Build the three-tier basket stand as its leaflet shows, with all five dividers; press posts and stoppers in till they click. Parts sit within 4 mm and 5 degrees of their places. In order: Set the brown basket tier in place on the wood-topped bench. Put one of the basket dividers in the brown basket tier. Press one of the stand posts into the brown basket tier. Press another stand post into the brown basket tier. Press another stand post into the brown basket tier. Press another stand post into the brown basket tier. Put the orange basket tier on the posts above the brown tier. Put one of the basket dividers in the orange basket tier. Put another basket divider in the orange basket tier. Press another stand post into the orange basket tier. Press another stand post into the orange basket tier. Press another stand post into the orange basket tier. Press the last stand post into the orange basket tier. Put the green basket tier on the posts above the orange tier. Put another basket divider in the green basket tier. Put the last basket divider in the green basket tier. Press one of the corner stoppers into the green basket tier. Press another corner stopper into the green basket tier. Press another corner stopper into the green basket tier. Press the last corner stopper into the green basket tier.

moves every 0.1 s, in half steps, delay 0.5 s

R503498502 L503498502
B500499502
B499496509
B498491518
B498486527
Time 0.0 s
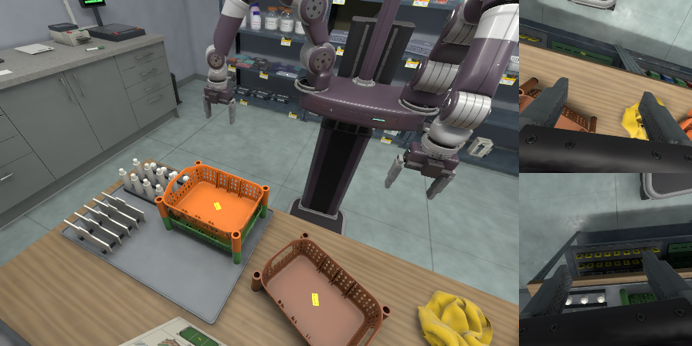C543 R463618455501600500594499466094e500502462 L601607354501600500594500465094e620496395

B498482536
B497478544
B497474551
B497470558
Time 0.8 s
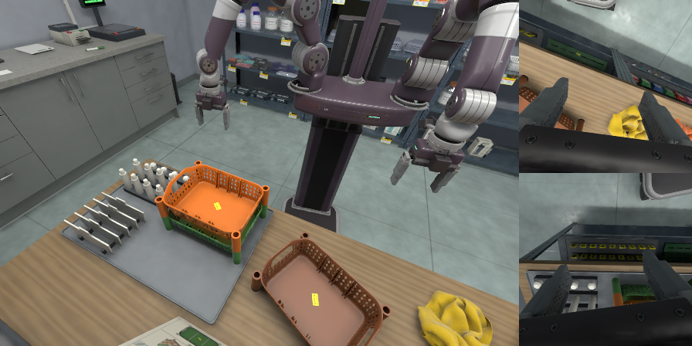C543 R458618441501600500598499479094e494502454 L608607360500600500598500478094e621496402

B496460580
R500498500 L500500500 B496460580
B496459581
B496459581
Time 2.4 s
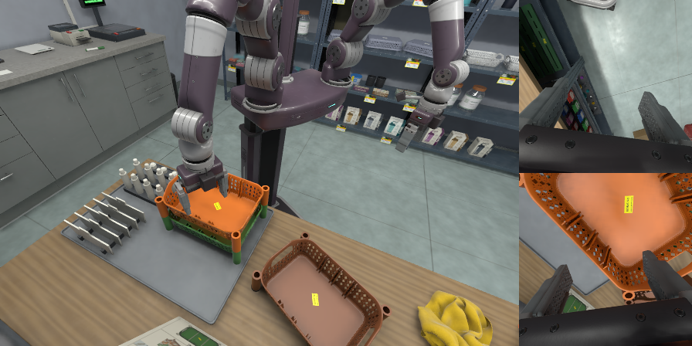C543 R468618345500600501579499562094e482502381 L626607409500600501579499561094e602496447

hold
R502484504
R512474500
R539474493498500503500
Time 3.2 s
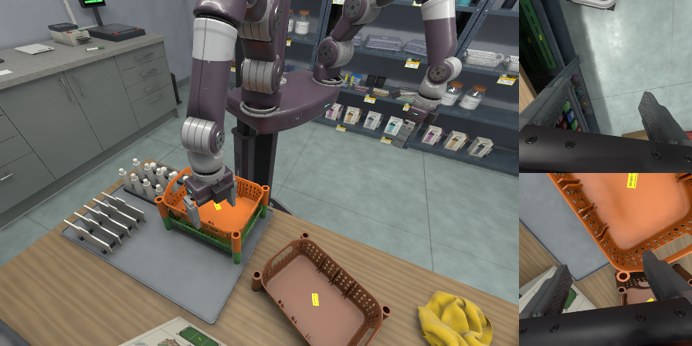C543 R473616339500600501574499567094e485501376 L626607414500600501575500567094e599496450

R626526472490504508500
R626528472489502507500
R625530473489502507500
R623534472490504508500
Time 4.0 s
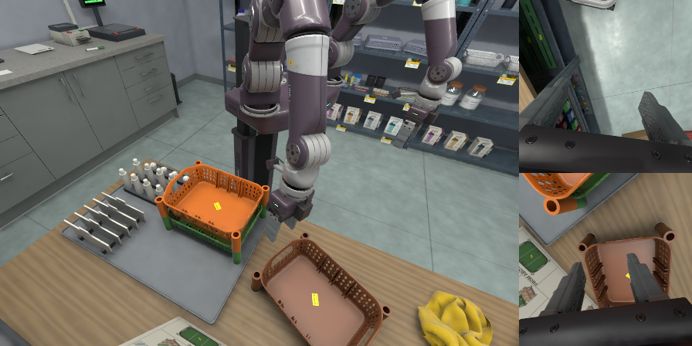C543 R517619327487599491576516563056e512504372 L626607414500600501575499567094e598496450

R571558486495500501500
R539548493
R515534497
R503516499
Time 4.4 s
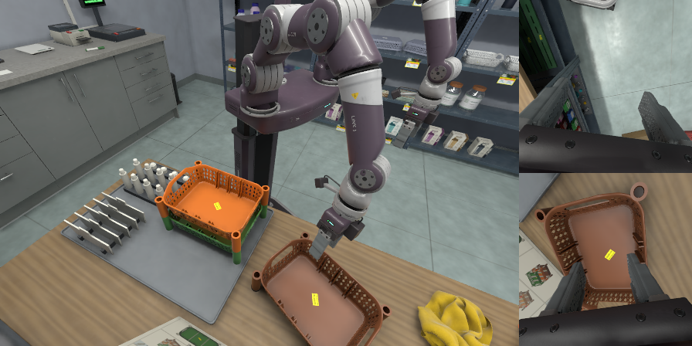C543 R543628321479597486576525560056e530516368 L626607414500600501575499567094e598496450

hold
hold
hold
hold
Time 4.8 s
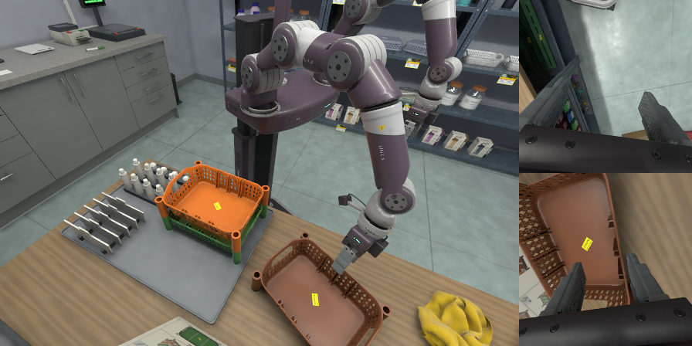C543 R556639318477596483576528559056e542531366 L626607414500600501575500567094e598496450

R498498503
hold
hold
hold
R503504506500498500500
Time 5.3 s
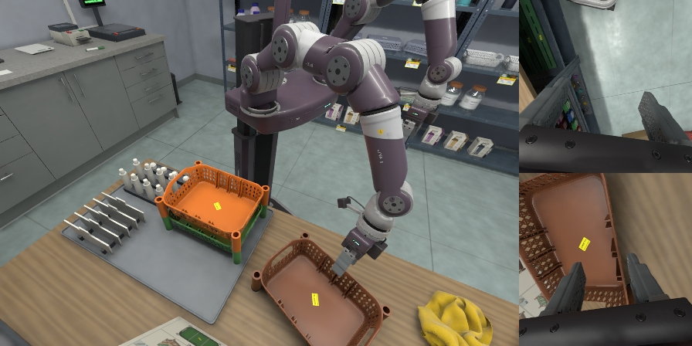C543 R556640318478596483576528559056e542533365 L626607414500600501575500567094e598496450

R508512510
R505528508499496502500
R501542503
R495550497
R490548494
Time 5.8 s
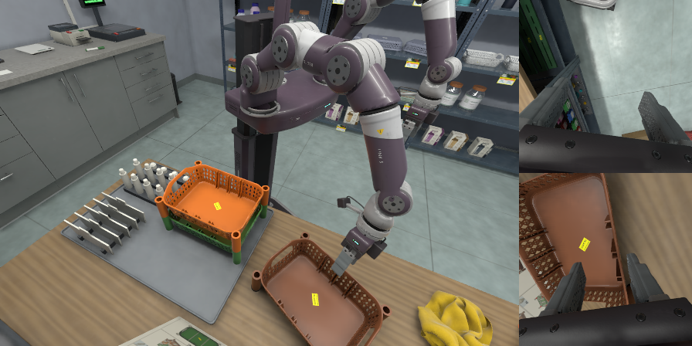C543 R556640318478596483576528559056e542532365 L626607414500600501575500567094e598496450

R491536495
R495522497
R496508500
hold
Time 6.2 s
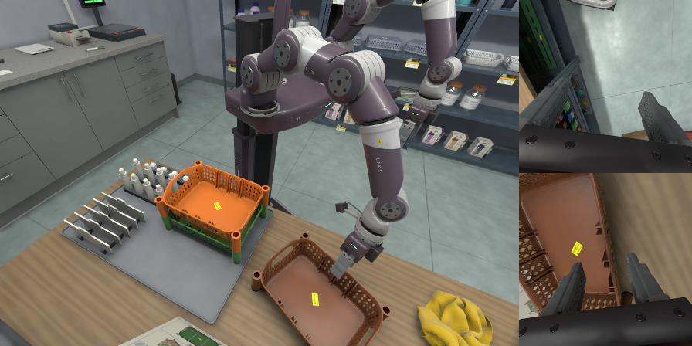C543 R557648319477596482574529561056e544537365 L626607414500600501575500567094e598496450

hold
R499498502498500499460
R499498502498500499460
R499498502500500500460
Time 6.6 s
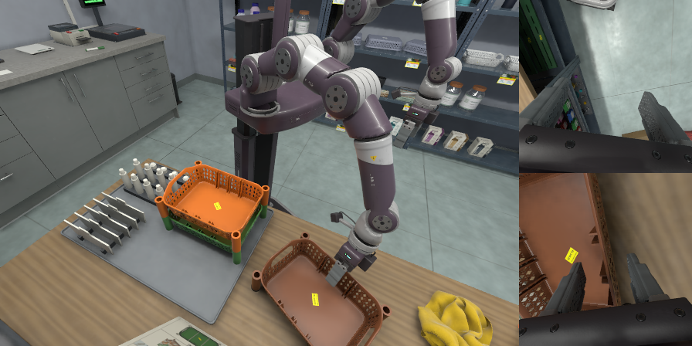C543 R555655317477596482574529561056e544545363 L626607414500600501575500567094e598496450

R499498502500500500474
hold
R499498502
hold
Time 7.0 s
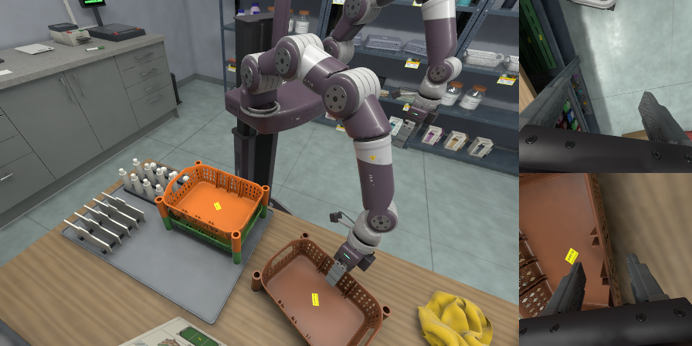C543 R555655317478596482574529560041e543545363 L626607414500600501575500567094e598496450

hold
R499490502
R498482503500498500500
R497468510500496500500
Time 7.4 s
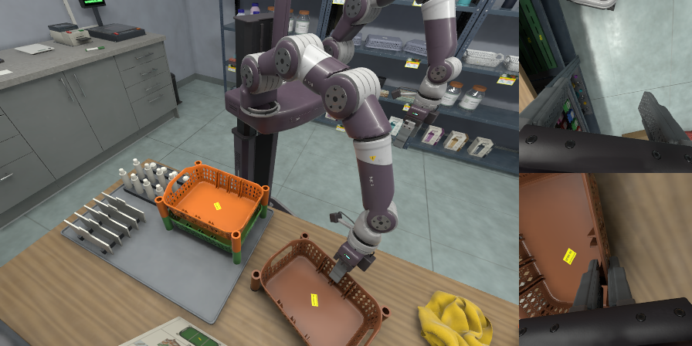C543 R555655317478596482574529561013e543545363 L626607414500600501575500567094e598496450

R492458518499490502500
R484452535499476502500
R477456551499464502500
R472464563499454502500
R473476565501450503500
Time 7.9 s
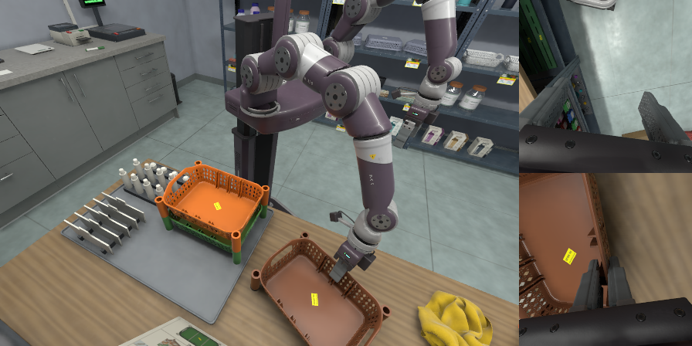C543 R555654318478596482574528561013e543543363 L626607414500600501575500567094e598496450

R472498563501454503500
R475522555501462503500
R484538539501478503500
R492540521501492503500
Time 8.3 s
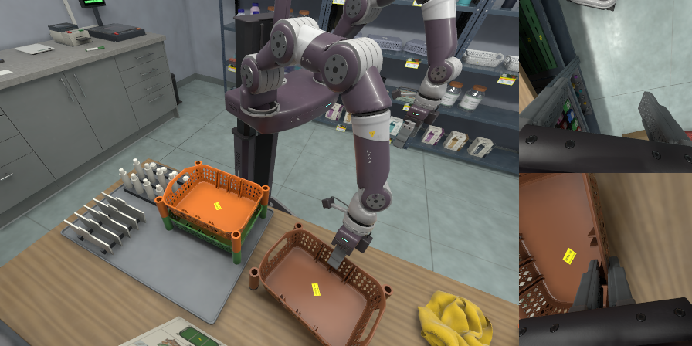C543 R552645324483596478562528573013e540530368 L626607414500600501575500567094e598496450

R495532509
R499518502498498499500
hold
R498498503
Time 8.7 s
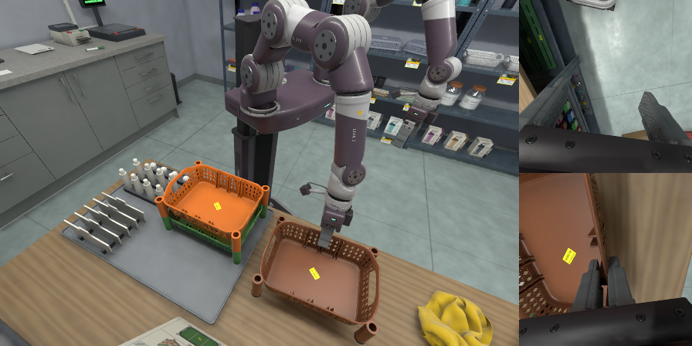C543 R546646338491596473531528591013e535527376 L626607414500600501575500567094e598496450

hold
R500496500497500501500
R500496500
hold
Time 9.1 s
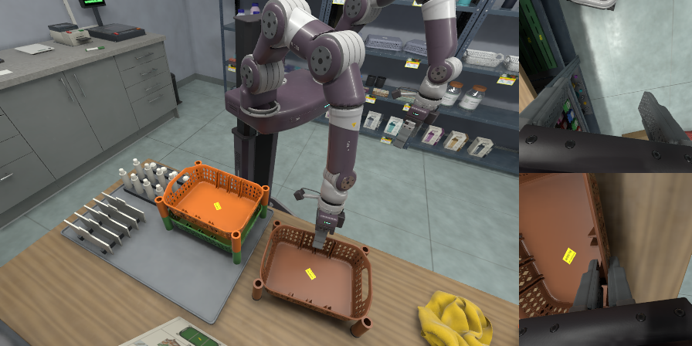C543 R546652340491596474528528592013e535532376 L626607414500600501575500567094e598496450

hold
R499502502
R499506502
R499508502
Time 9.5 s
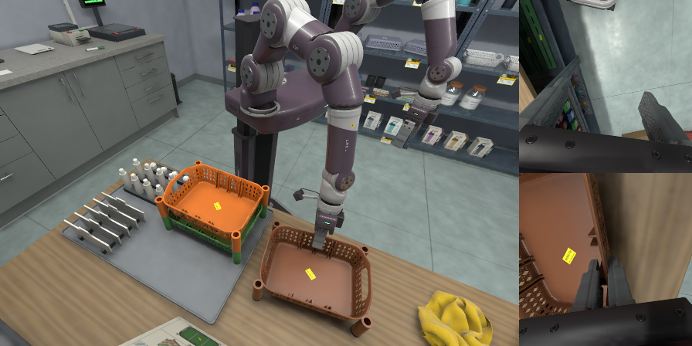C543 R545653340492596473528528592013e535532376 L626607414500600501575500567094e598496450

R499508502
R499508502
R499508502
R499496502
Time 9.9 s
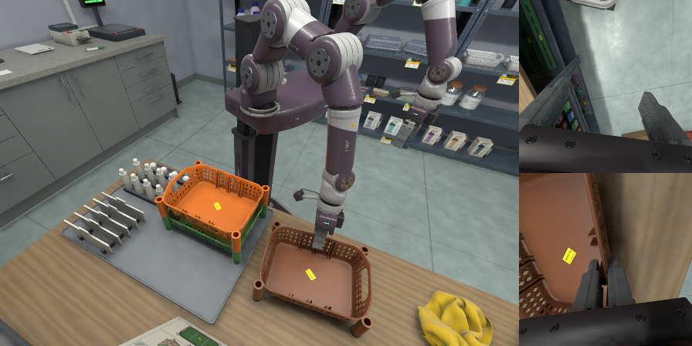C543 R545653340492596473528528592013e535533376 L626607414500600501575500567094e598496450

hold
hold
hold
hold
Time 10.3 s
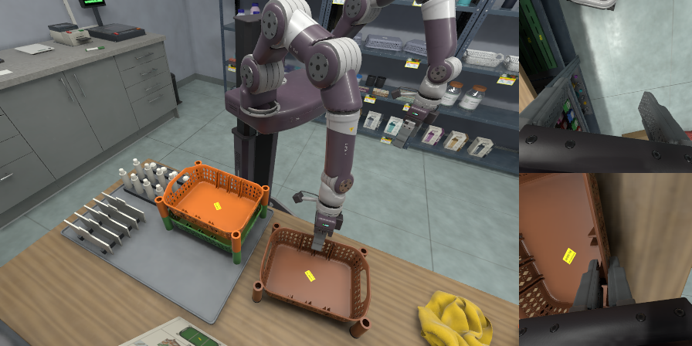C543 R545655340492596473528528592013e535535376 L626607414500600501575500567094e598496450

hold
R500498500500500500540
R500498500500500500540
R500498500498500499528
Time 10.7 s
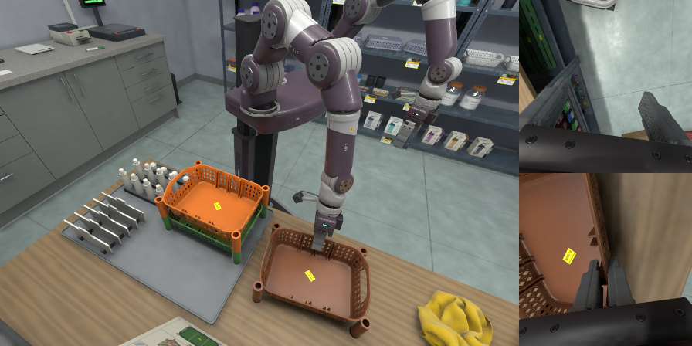C543 R545655340492596473528528592013e535535376 L626607414500600501575500567094e598496450

hold
R499496502
R499484502
R499468502
R498444503
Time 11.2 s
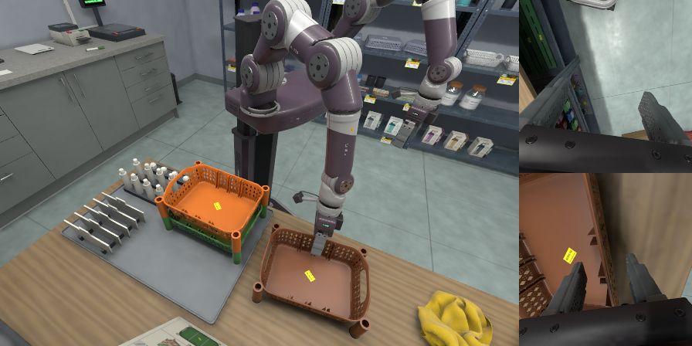C543 R545655340492596473528528592053e535535376 L626607414500600501575500567094e598496450

R492422502
R470406503502502504500
R441402505504502505500
R411420506506502506500
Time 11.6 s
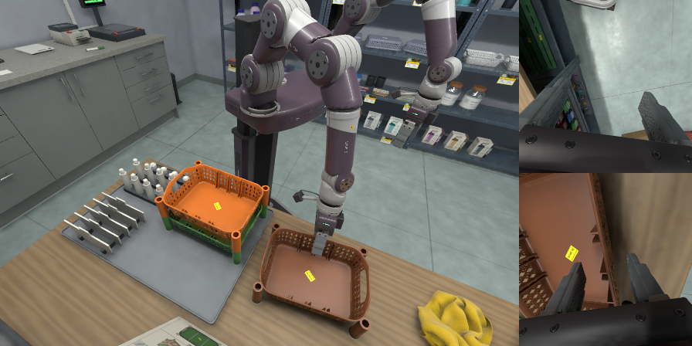C543 R546653340492596473528529592056e535534376 L626607414500600501575500567094e598496450

R388438506506504506500
R376458506508506507500
R371468506508506510500
R369476506509506512500
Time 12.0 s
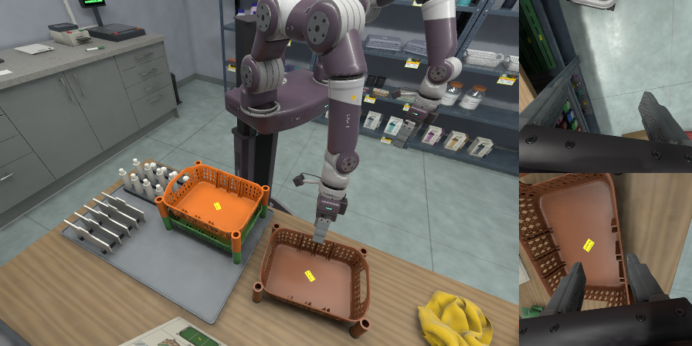C543 R542635340491596473529528592056e532519379 L626607414500600501575500567094e598496450

R369482509509506512462
R369486509510506511500
R368490508510506511500
R365494509511508513500
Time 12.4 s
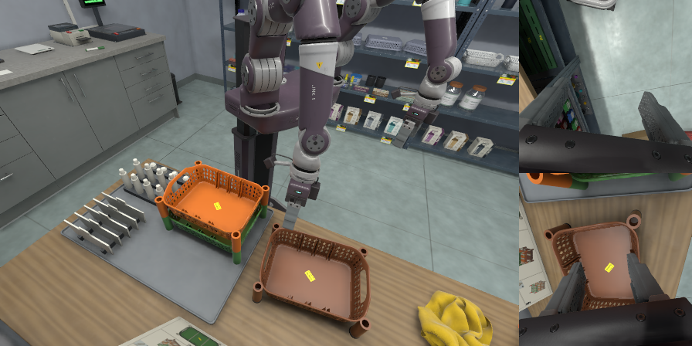C543 R518623341488597478530525592056e518504380 L626607414500600501575500567094e598496450

R368494508511508513500
R369494509511506513500
R367496510511506513500
R368498508512506512500
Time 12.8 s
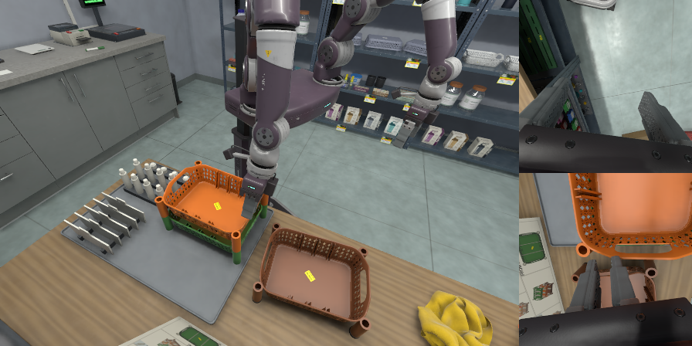C543 R490620342481597485532520593018e503499378 L626607414500600501575500567094e598496450

R369500509512508512500
R367500510511508513500
R368500511509506512500
R368504511510506511500
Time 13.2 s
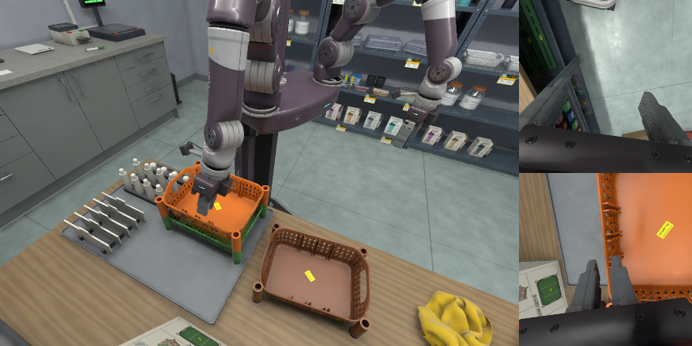C543 R462619344473596495535515592018e488500375 L626607414500600501575500567094e598496450

R369506509512506512500
R369508509512506512500
R369510509510506511500
R369516509508504510500
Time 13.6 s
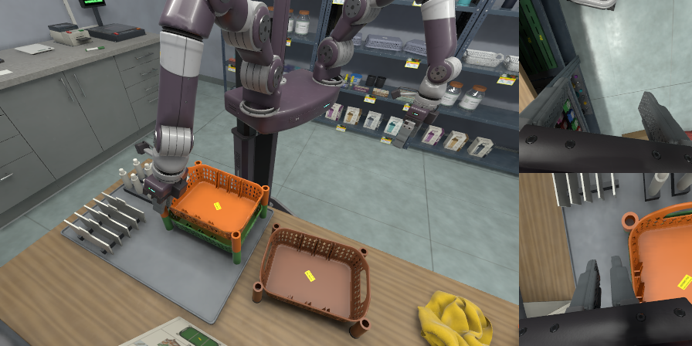C543 R434620346467594504539510592018e473504373 L626607414500600501575500567094e598496450

R372522508508504510500
R377530509508504510500
R384540508507504509500
R410550507505502508500
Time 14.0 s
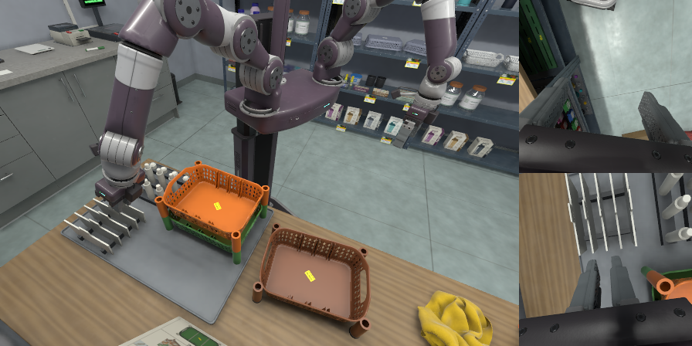C543 R406622347462591514542504590018e459513373 L626607414500600501575500567094e599496450

R436554506
R466544506500500504500
R488530505500500504500
R499514502
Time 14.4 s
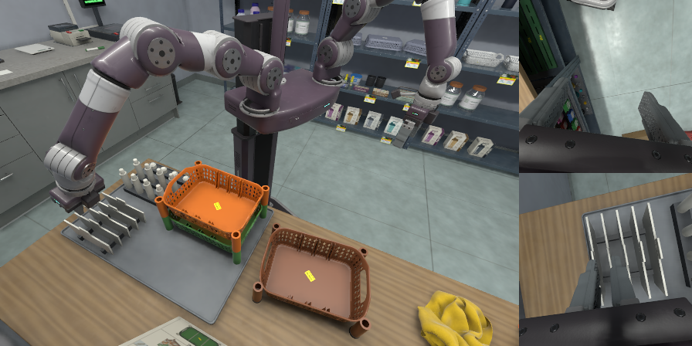C543 R379628349459589521545500589018e445530372 L626607414500600501575500567094e599496450

hold
R501500503
hold
hold
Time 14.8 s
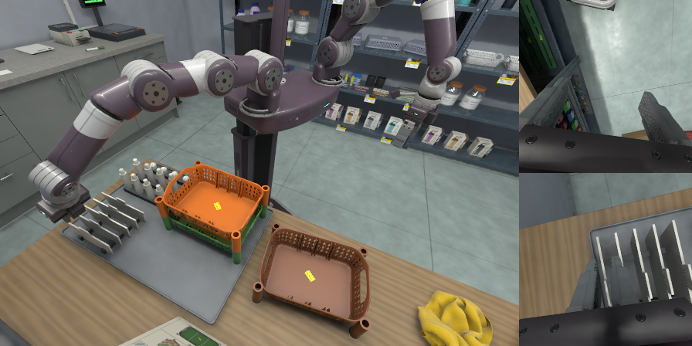C543 R368639350457587523546499589018e438550373 L626607414500600501575500567094e599496450

R502498501
R508502495500498500500
R512508488500496500500
R515522486500496500500
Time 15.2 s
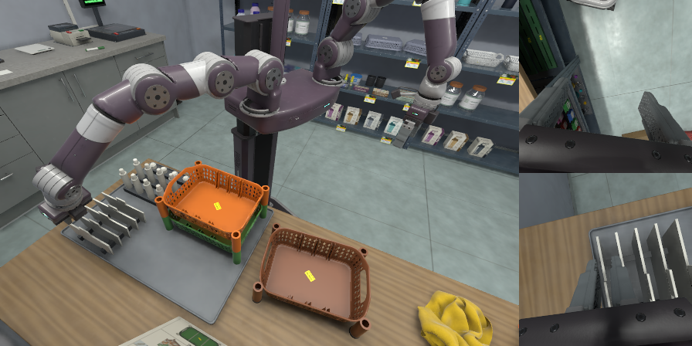C543 R368640350456587523546500589018e438552373 L626607414500600501575500567094e599496450

R514536488499496502500
R508548491
R504554498
R502542501
R501524503
